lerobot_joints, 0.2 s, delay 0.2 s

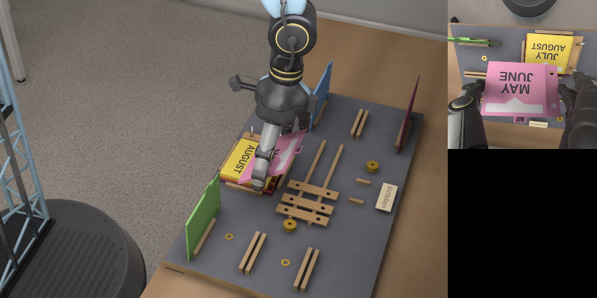R joints 4 65 1 98 -14 21 -74, 689 -50 139, -6 -6 -100, 10 99 -7, 146, tips 0 -86 176, 30 105 171, 0 83 178, -30 106 171. Torso joints 852. Camera 867 -978 1002, -21 71 -67, 96 28 -1
{"j1.pos": 3.9, "j2.pos": 65.1, "j3.pos": 1.3, "j4.pos": 98.1, "j5.pos": -14.3, "j6.pos": 20.5, "j7.pos": -73.9, "grip.pos": 96, "thumb_x.pos": 0.0, "thumb_y.pos": -86.2, "thumb_z.pos": 176.2, "index_x.pos": 30.3, "index_y.pos": 105.4, "index_z.pos": 171.0, "middle_x.pos": 0.0, "middle_y.pos": 83.3, "middle_z.pos": 178.3, "ring_x.pos": -30.3, "ring_y.pos": 105.7, "ring_z.pos": 170.9, "t1.pos": 852.2}

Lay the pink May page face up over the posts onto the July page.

{"j1.pos": 5.7, "j2.pos": 71.3, "j3.pos": 7.0, "j4.pos": 87.1, "j5.pos": -9.6, "j6.pos": 42.8, "j7.pos": -77.1, "grip.pos": 86, "thumb_x.pos": 0.0, "thumb_y.pos": -82.1, "thumb_z.pos": 177.5, "index_x.pos": 30.3, "index_y.pos": 105.3, "index_z.pos": 171.1, "middle_x.pos": 0.0, "middle_y.pos": 77.3, "middle_z.pos": 179.6, "ring_x.pos": -30.3, "ring_y.pos": 106.3, "ring_z.pos": 170.1, "t1.pos": 850.3}
